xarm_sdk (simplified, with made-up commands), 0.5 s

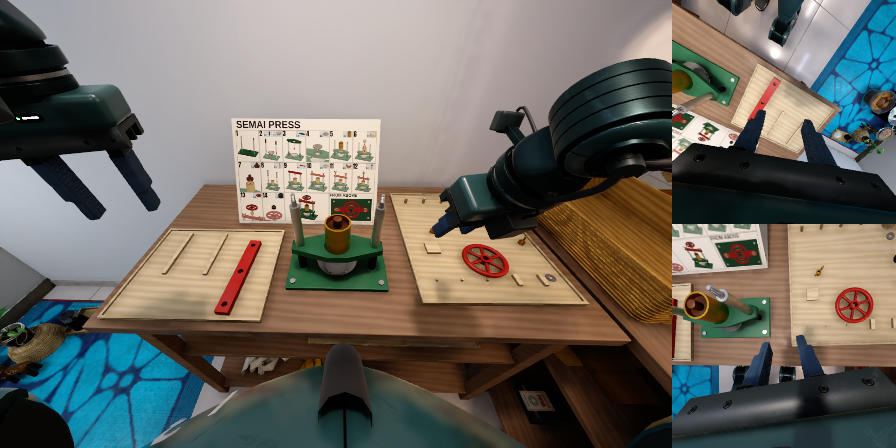R 378 -177 224, 43 8 -90, 19 -98 1, 35. L 327 272 301, 1 1 -100, -31 95 0, 51. Base. Head 2 42. Camera 113 2 466, 74 2 -67, 3 -100 0
right.set_servo_cartesian([377.6, -176.7, 224.3, 179.6, -26.2, 11.3])
right.set_gripper_position(267)
left.set_servo_cartesian([327.3, 271.6, 300.7, 179.8, 0.5, -162.2])
left.set_gripper_position(391)
base.move(0.0, 0.0, 0.0)
head.move(1.6, 42.0)

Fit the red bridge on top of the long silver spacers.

right.set_servo_cartesian([332.2, -263.4, 297.5, 179.7, -1.8, 11.4])
left.set_servo_cartesian([327.5, 272.0, 300.6, 179.8, 0.5, -162.2])
